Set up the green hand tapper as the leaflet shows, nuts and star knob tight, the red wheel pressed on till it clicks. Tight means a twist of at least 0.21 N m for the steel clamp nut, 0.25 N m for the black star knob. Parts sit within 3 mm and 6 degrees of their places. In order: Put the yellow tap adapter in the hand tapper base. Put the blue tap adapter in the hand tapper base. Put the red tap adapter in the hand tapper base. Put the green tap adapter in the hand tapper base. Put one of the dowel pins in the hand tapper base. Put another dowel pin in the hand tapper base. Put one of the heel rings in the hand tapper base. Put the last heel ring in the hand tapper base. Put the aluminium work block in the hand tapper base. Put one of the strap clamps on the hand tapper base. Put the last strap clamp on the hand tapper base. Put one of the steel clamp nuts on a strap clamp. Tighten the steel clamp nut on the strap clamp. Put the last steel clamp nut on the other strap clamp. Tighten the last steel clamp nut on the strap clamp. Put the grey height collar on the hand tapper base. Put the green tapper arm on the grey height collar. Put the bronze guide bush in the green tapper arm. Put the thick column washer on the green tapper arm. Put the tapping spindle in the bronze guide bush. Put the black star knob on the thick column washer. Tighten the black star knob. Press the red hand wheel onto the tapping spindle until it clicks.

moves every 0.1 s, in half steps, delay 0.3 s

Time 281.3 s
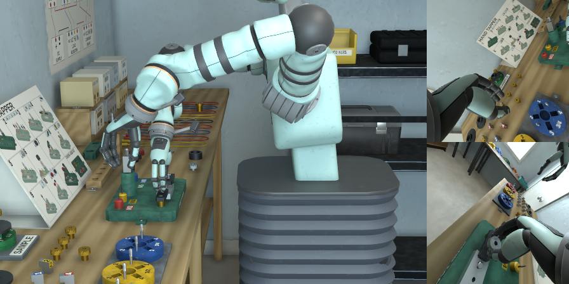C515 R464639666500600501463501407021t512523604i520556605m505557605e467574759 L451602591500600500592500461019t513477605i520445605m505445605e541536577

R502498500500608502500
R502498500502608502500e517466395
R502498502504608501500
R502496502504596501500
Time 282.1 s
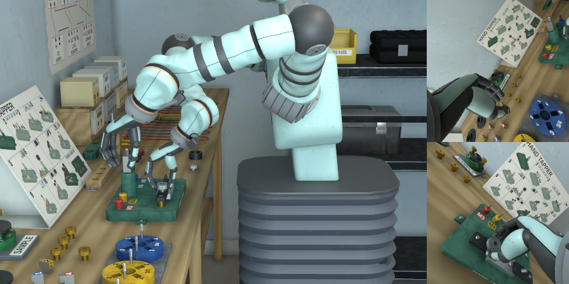C515 R464639666500600499403500526021t513522605i520556605m505556605e473564728 L451602590500600500592500461019t513477605i520445605m505445605e541535577

R502498502500494500500t501508498i499496499m500496499
R502498502502482500500t500502500i500499500m500499500
R502498502502448500500t500499500i500501500m500501500
R502498502500412500500t499499500i500502500m500502500
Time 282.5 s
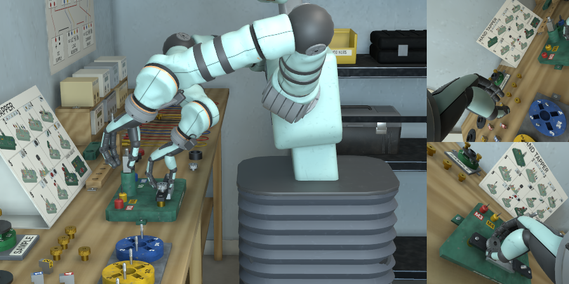C515 R464639666500600500403500525021t513522605i520556605m505556605e474564728 L451602591500600500592500461019t513477605i520445605m505445605e541535577

R504498503498396500500t499498500i500502500m500502500
R504498503498392500500t499498500i500503500m500503500
R502498502500392500500t500495500i500505500m500505500e491528590
R502498502500394500500t500496500i500503500m500504500
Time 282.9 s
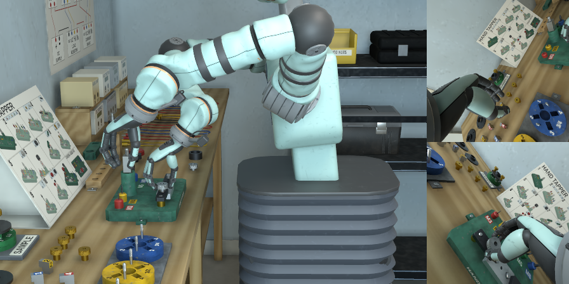C515 R464639666500600501405500467025t513520605i520558605m505558606e468571743 L450602591500600500592500461019t513477605i520445605m505445605e541536577

R504498501498400498500m500502500
R502498500498404498500t500499500
R500496502498408500500
R498494502498412500500e501554504
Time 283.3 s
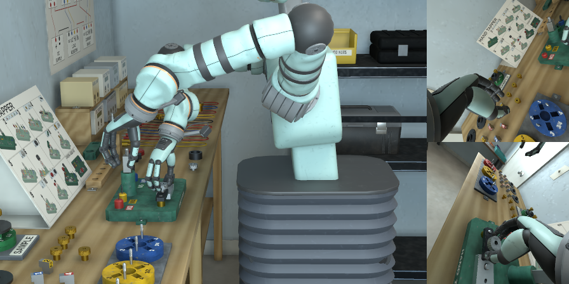C515 R464639666500600502458502409033t513516605i520562605m505562606e467574758 L451602591500600500592500461019t513477605i520445605m505445605e541535577

R500494500498410498500
R502496500499400496500
R504496501498394498500
R504496499500394500500
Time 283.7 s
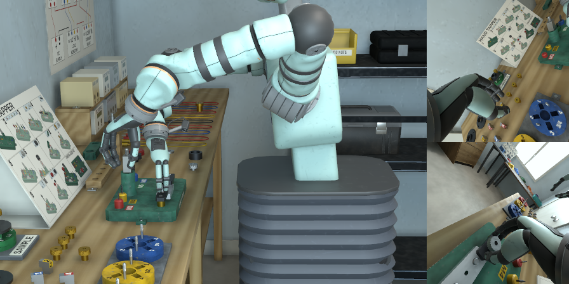C515 R463639667499600501527502404033t513516605i520562605m505562606e467583759 L451602591500600500592500461019t513477605i520445605m505445605e541536577

R504496499500394500500
R504496501502392500500
R504498501502410500500e528478393
R504496501502452500500
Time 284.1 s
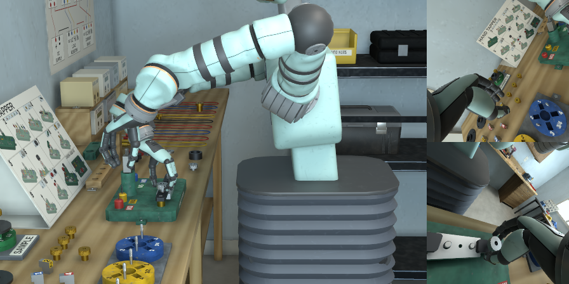C515 R463639666500600499589500454033t513516605i520562605m505562606e470589741 L450602591500600500592500461019t513477605i520445605m505445605e541535577

hold
hold
R501498504
hold
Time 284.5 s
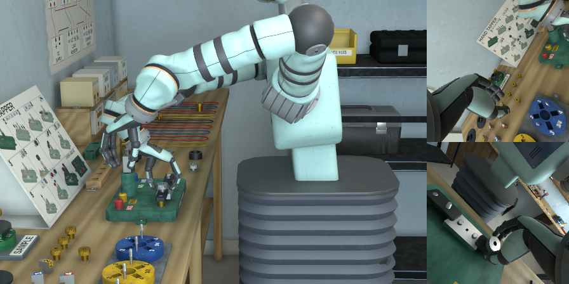C515 R464639666500600500600499494033t513516605i520562605m505562606e474586728 L451602591500600500592500461019t513477605i520445605m505445605e541535577

Rt500507500i500495500m500495500
Rm500494500
Rt500507500i500495500
Rt500502500i500495500m501494500
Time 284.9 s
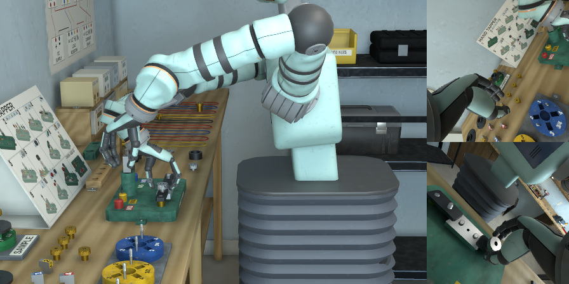C515 R463639666500600500600500494032t513517605i520561605m505561606e474586728 L450602591500600500592500461019t513477605i520445605m505445605e541535577

Rt500501499i500495500m501499499
Rt500505499i499498500m500498499
Rt501511497i499497499m500496498
Rt501514496i499496498m499494498
R504496503500518500500t501511497i499497498m500495498
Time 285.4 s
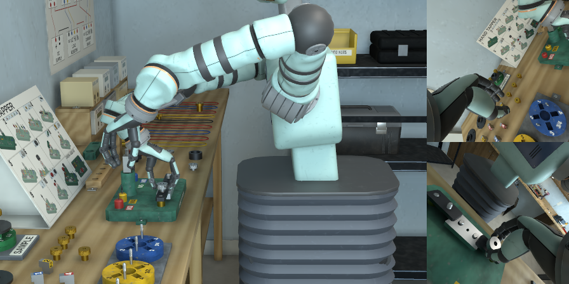C515 R464639666500600500600500494023t513520605i521556606m506557606e474586728 L451602591500600500592500461019t513477605i520445605m505445605e541535577

R504498503500560500500i499496499e482524562
R504496503500594502500t501510498
R503496505498606502500t502511498
R502496502498608500500t502512497i500495499m500495499
R502496502498610500500t503513496m499494498
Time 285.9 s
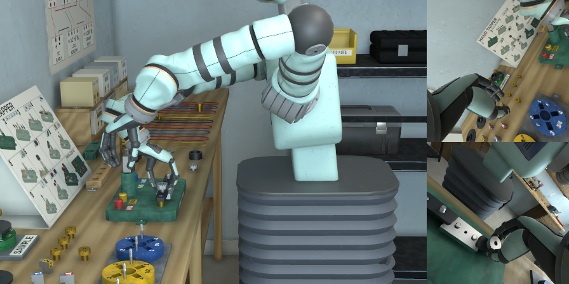C515 R463639666500600501593501463021t512522604i520556605m505556605e470589740 L450602591500600500592500461019t513477605i520445605m505445605e541535577

R502498502498608502500t503513497
R502498502498602502500
R504496503498598500500i498494498m500494498
R506496501498596500500
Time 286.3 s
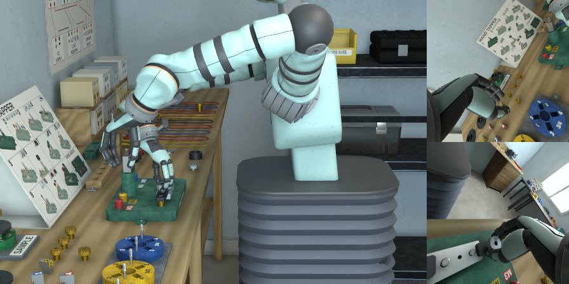C515 R463639666499600502535502406021t512523604i521556605m505556605e468585759 L451602591500600500592500461019t513477605i520445605m505445605e541536577

R504498501498596500500e498482477
R504496501498600502500
R502496500498606502500
R502496500500608502500
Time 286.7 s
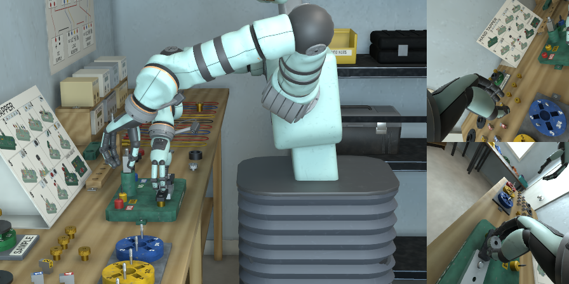C515 R464639666500600502462502408020t512523604i520556605m505556605e467576758 L450602591500600500592500461019t513477605i520445605m505445605e541536577

R502496500502608502500
R502496500502610502500e522460394
R502496500501606504500
R502496500501572504500
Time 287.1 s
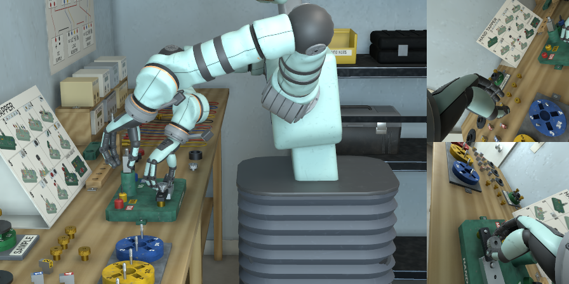C515 R464639666501600500407501464020t513523605i520557605m505556605e468573742 L451602591500600500592500461019t513477605i520445605m505445605e541536577

R502494502502528502500
hold
hold
hold
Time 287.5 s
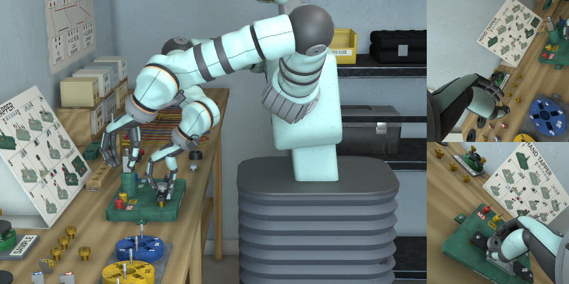C515 R464639666500600499403500526020t512523605i520557605m505556605e473566728 L451602591500600500592500461019t513477605i520445605m505445605e541536577

hold
hold
R499494504
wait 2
R502496502500494500500t501511497m500496499
R502496502500482500500t501505499i500498499m500498499
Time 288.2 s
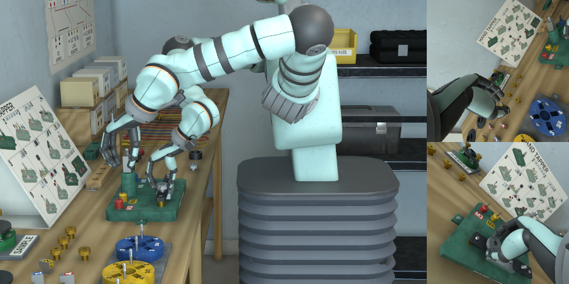C515 R464639666500600500404500526021t513523605i520556605m505555605e473566728 L451602591500600500592500461019t513477605i520445605m505445605e541536577

R502496502500448500500t500499500i500501500m500501500
R502496502500412500500t500499500i500501500
R502496502500396500500t500498500i500502500m500502500
R502498502500394500500t499498500i500502500m500502500
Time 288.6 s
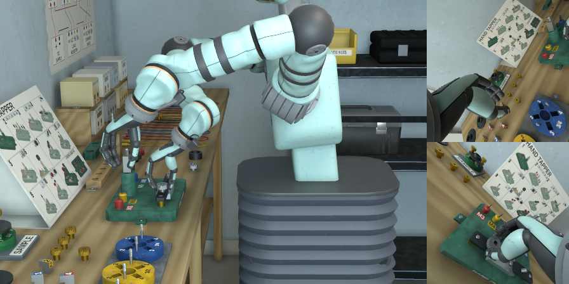C515 R464639666500600500400500506022t513522605i520557605m505556605e471568733 L451602591500600500592500461019t513477605i520445605m505445605e541536577

R502498502500394500500t499495500i500505500m500504500e494528586
R504498503498394500500m500504500
R504498503498396498500t500497500i500502500
R502498502500400498500m501502500
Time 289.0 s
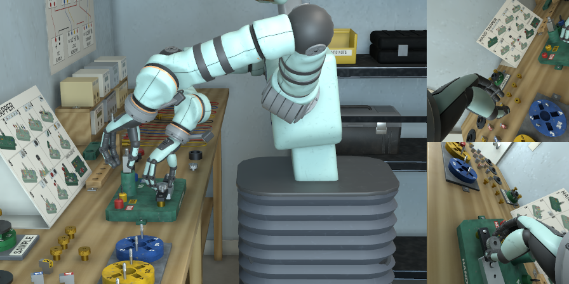C515 R463639667500600502420501440026t513520605i520559605m505558605e467576749 L450602591500600500592500461019t513477605i520445605m505445605e541536577

R500494500498404498500
R498494500498408498500
R500496500498406498500
R504496501498398498500
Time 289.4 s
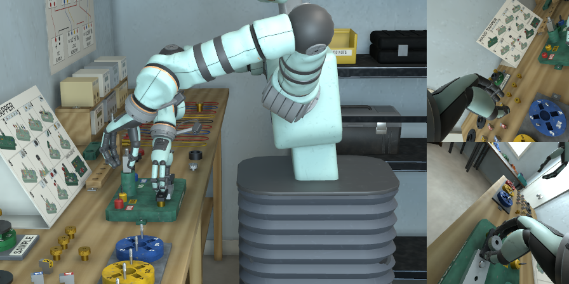C515 R464639667499600502495502400033t513516605i520562605m505562605e467576760 L451602591500600500592500461019t513477605i520445605m505445605e541535577

R504496501498394498500
R504496499500392498500
R504496499502392498500
R504496501502394500500e524484382
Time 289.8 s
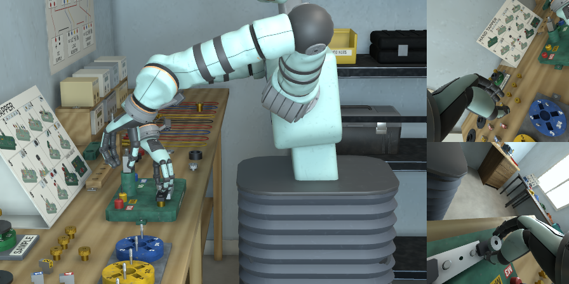C515 R463639667499600500566501425033t513516605i520562605m506562605e468587751 L450602591500600500592500461019t513477605i520445605m505445605e541535577

R504496501502418500500e526474405
R504496501502462500500
hold
hold
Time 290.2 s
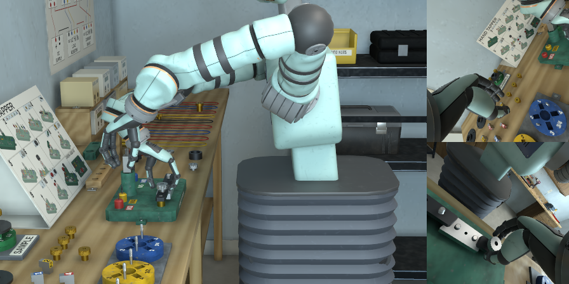C515 R463639666500600500599500490033t513516605i520562605m506562605e473585730 L451602591500600500592500461019t513477605i520445605m505445605e541535577

hold
hold
hold
R504498501
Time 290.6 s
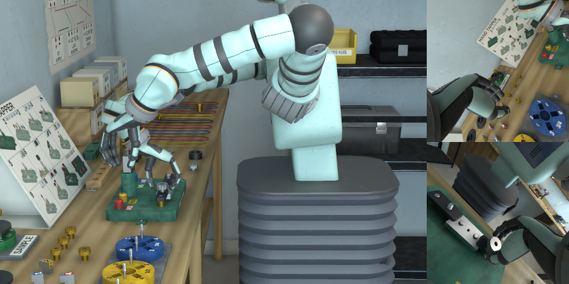C515 R463639667500600500600500493033t513516605i520562605m506562605e474585728 L451602591500600500592500461019t513476605i520445605m505445605e541535577

hold
hold
Rt500505500i500498501m500497500
Rt500507500i500496501m500495500
Ri500495500m500495500
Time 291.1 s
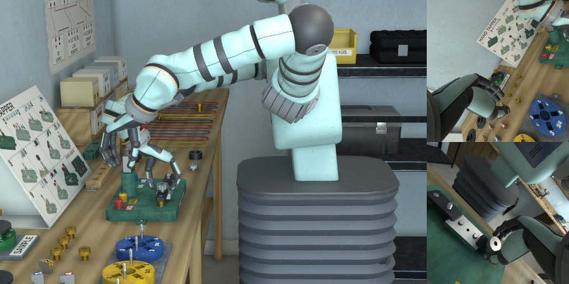C515 R464639666500600500600500493033t513516605i520562605m506562605e474585728 L451602591500600500592500461019t513477605i520445605m505445605e541535577

Rt500506500i500493500m500495500
Rt500501500i500493500m500495500
Ri500494500m500499500
Rt500507498i499498499m500498499
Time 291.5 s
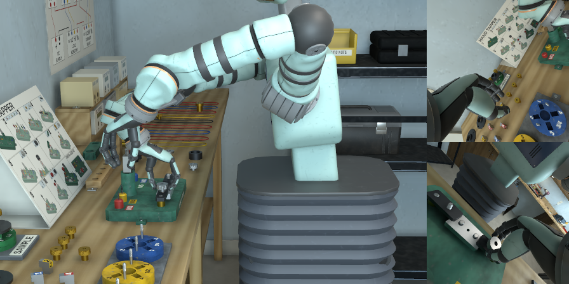C515 R463639666500600501600500493024t513521605i520557606m506558606e474585728 L450602591500600500592500461019t513477605i520445605m505445605e541535577

Rt501513497i499497498m500496498
R502498502500506500500t501515496i499496498m499495498
R504498503500546500500i499495498e485516546
R504496503500588502500i499494498m500494498
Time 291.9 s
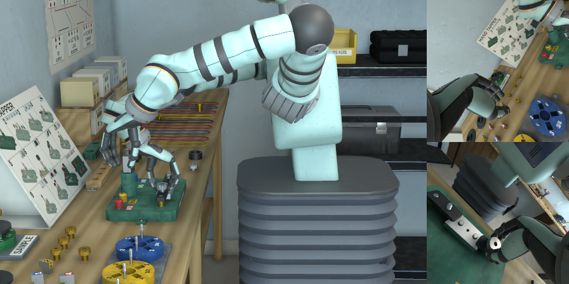C515 R464639666500600501600500493022t513522605i520556606m506557606e474585728 L451602591500600500592500461019t513477605i520445605m505445605e541536577

R504496503498604502500t501514496
R504496503498608500500i499493498m500494498
R504496503498608500500
R502498502498606502500
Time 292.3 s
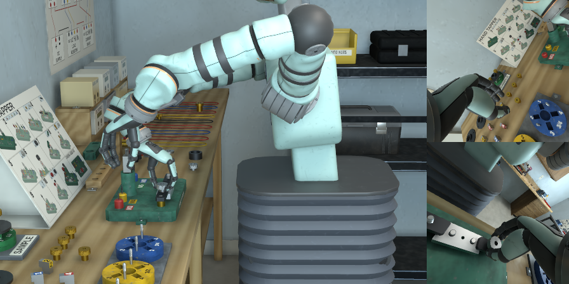C515 R463639666499600501581502442021t512523605i520556605m505556605e469587745 L450602591500600500592500461019t513477605i520445605m505445605e541535577

R502498502498600502500
R504496503498594500500
R504498503498590500500e500466502
R504498503498592500500
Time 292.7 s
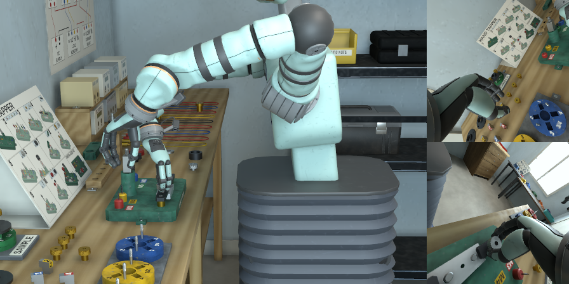C515 R464639666499600502513502401020t512523605i521556605m505557605e467579759 L451602591500600500592500461019t513477605i520445605m505445605e541536577

R502496502498598502500t504513496
R502496502499602504500
R502496500500608502500
R502498500500610502500
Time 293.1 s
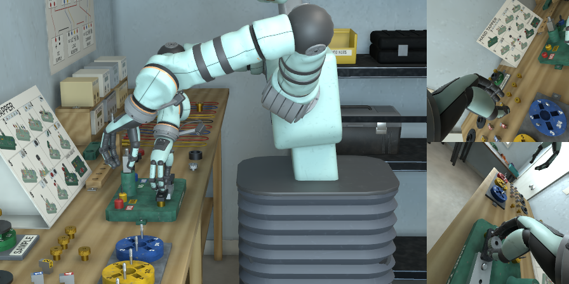C515 R464639666501600501445501417020t512524604i521556605m505557605e467574757 L450602591500600500592500461019t513477605i520445605m505445605e541535577

R502496500502608502500
R502496502504608503500e529452389
R502496502504592503500
R502494502504550503500
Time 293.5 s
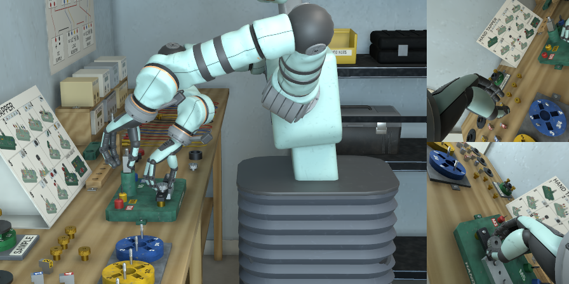C515 R464639666501600499403501474020t513524604i521556605m505557605e468573745 L451602591500600500592500461019t513477605i520445605m505445605e541535577

R502496502502514502500
hold
hold
hold
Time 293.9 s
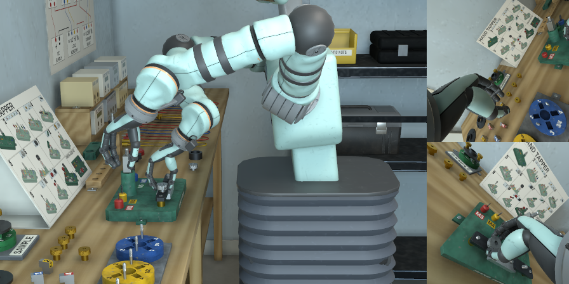C515 R464639666500600500404500527020t514524604i521556605m505557605e474565727 L451602591500600500592500461019t513477605i520445605m505445605e541536577

R502496502500494500500t500511497
R501496504500482500500t500505499i499497499m500498499
R501496504500448500500t500499500i500501500m500501500
R502496502500412500500t500499500
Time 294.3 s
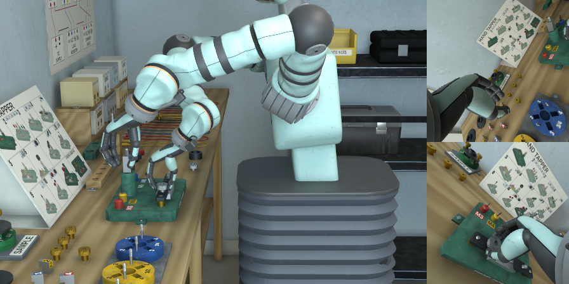C515 R464639666500600500403500524020t514523604i521556605m505556605e473565727 L451602591500600500592500461019t513477605i520445605m505445605e541536577

R502496502500396500500t500498500i500502500m500502500e476542597
R503498505500392500500t500498500i500502500m500502500
R504498503500392500500t499496500i500505500m500504500
R502498500498394500500
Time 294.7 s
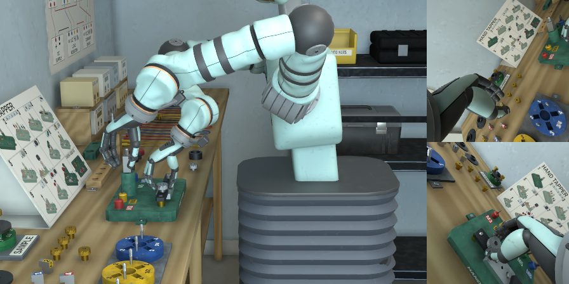C515 R464639666500600501405500468024t514521605i521558605m505558605e468571743 L450602591500600500592500461019t513477605i520445605m505445605e541536577

R502498502498398498500t499497500
R502498502498404498500i499500500
R500496500498408500500t499499500
R498494500498412500500e502548502
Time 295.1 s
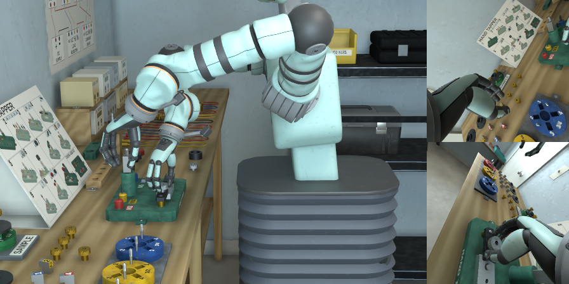C515 R464640667500600501450501413031t514518605i521562605m505561605e467575756 L451602591500600500592500461019t513477605i520445605m505445605e541535577

R500494500498410498500
R502496502498400498500
R504496501500394498500
R504498501500394500500
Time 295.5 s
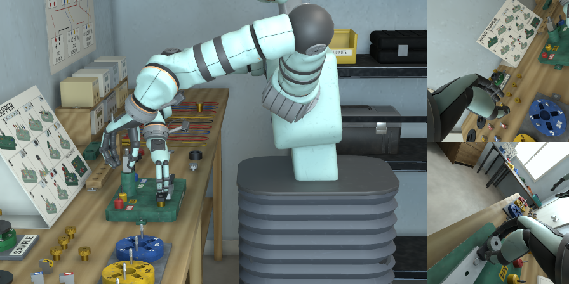C515 R463639666499600501527501404033t513517605i520562605m505562605e467582759 L451602591500600500592500461019t513477605i520445605m505445605e541535577

R504498499500392500500
R504496501502392500500
R504496501502410500500e527478397
R504496501502452500500
